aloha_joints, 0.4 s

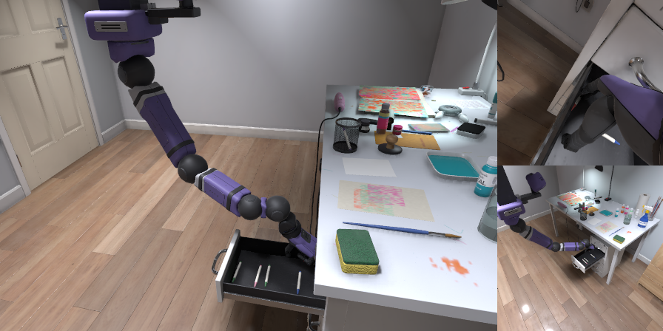R joints 28 34 54 -37 -59 12, 594 -175 26, -14 12 -98, 99 0 -14, 84, tips 15 -2 122, 24 97 121, 6 97 123, -9 31 79, -18 32 70. Torso joints 32. Base. Camera 610 -987 803, -20 86 -47, 98 22 -2
[0.482, 0.595, 0.946, -0.640, -1.027, 0.202, 0.90, 0.015, -0.002, 0.122, 0.024, 0.097, 0.121, 0.006, 0.097, 0.123, -0.009, 0.031, 0.079, -0.018, 0.032, 0.070, 0.032, 0.000, 0.000, 0.000]

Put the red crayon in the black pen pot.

[0.469, 0.567, 0.969, -0.581, -1.026, 0.134, 0.90, 0.015, -0.002, 0.122, 0.024, 0.097, 0.121, 0.006, 0.097, 0.122, -0.009, 0.031, 0.078, -0.018, 0.032, 0.071, 0.032, 0.000, 0.000, 0.000]
